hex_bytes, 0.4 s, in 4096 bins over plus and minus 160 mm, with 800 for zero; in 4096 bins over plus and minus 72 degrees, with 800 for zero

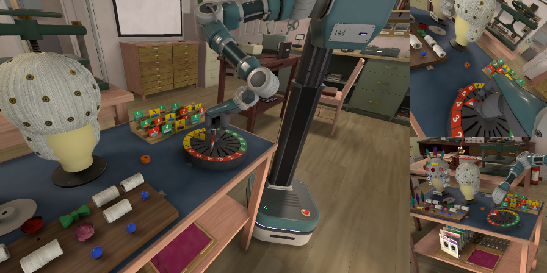R 37 315 541, -12 99 -9, -93 -8 36, 0, tips 15 40 124, 17 53 125, 7 45 63, -10 42 56, -22 42 51. Base. Camera 414, 2 50 87, 100 -4 0

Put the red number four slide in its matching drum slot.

7F77FE82D800800800FFF800800800800800800800800800800800800800800800800800800
